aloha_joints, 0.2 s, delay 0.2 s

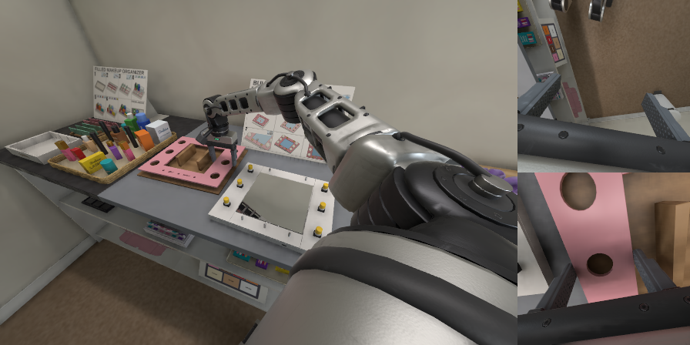R joints 98 39 -123 52 -67 73 -108, 570 -378 35, 0 0 -100, 91 42 0, 77. L joints 147 47 -96 104 138 -114 65, 292 200 396, 0 0 -100, 0 100 0, 110. Torso joints 343. Base. Head -48 39. Camera 98 -63 427, 52 -57 -63, -74 -68 0
[2.557, 0.827, -1.676, 1.814, 2.409, -1.982, 1.135, 1.00, 1.711, 0.677, -2.139, 0.901, -1.175, 1.273, -1.877, 0.70, 0.343, 0.000, 0.000, 0.000, -0.830, 0.688]

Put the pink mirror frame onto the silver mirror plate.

[2.558, 0.829, -1.675, 1.816, 2.410, -1.982, 1.135, 1.00, 1.743, 0.686, -2.137, 0.920, -1.179, 1.299, -1.868, 0.60, 0.343, 0.000, 0.000, 0.000, -0.829, 0.688]
